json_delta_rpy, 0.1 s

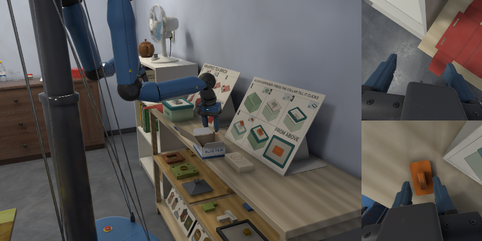R 412 -324 53, 19 7 -98, 35 -94 0, 40. L 557 383 144, 40 14 -91, 3 -99 -14, 87. Base. Camera -584 -1228 520, 64 71 -30, 73 -68 -4

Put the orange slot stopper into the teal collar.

{"right": {"position": {"x": 1.6, "y": 0.6, "z": -6.2}}}
